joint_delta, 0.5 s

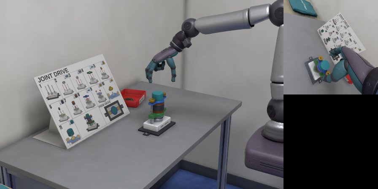R joints 38 11 43 96 16 45 -41, 538 74 221, 1 0 -100, 82 57 0, 78, tips 15 0 124, 24 93 126, 6 93 126, -10 39 63, -21 38 57. Torso joints 602. Base. Camera -253 1469 749, 50 -79 -35, -84 -54 0

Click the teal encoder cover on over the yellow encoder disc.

R555384494554614562430501t501500500i500500500m500500500r500501502l500501502 B500500500
